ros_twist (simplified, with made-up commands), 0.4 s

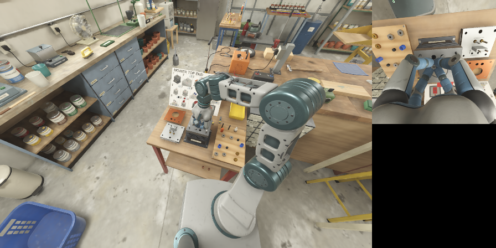R 448 160 178, 0 -1 -100, 85 52 -1, 8, tips 0 -14 157, 13 0 157, 0 13 157, -14 0 157. Base. Camera 14 176 748, 60 10 -80, 16 -99 0

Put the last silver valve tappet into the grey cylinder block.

twist: {linear: {x: 0.001, y: 0.002, z: -0.025}, angular: {x: 0.00, y: 0.00, z: -0.05}}
gripper: {position: 0.000}
thumb: {thumb_x: 0.000, thumb_y: 0.000, thumb_z: 0.000}
index: {index_x: 0.000, index_y: 0.000, index_z: 0.000}
middle: {middle_x: 0.000, middle_y: 0.000, middle_z: 0.000}
ring: {ring_x: 0.000, ring_y: 0.000, ring_z: 0.000}
cmd_vel: {linear: {x: 0.000, y: 0.000}, angular: {z: 0.000}}
